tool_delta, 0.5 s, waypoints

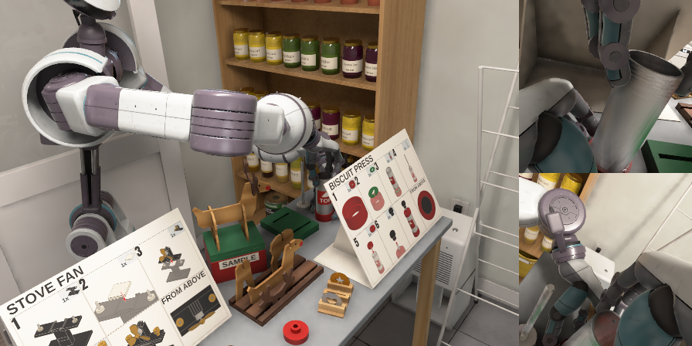R 145 692 1234, 1 100 0, 78 -1 62, 42, tips 20 27 153, 34 88 154, 9 90 154. L 151 822 1238, -45 67 -59, -80 0 60, 33, tips 22 -21 153, 22 -94 155, 9 -56 79. Base. Camera 840, -4 47 88, 100 8 0

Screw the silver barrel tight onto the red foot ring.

R499501503501497605485t504529492i498485496m499485495 L500500500500500500485t502470493i504530493m500501501 B500500500
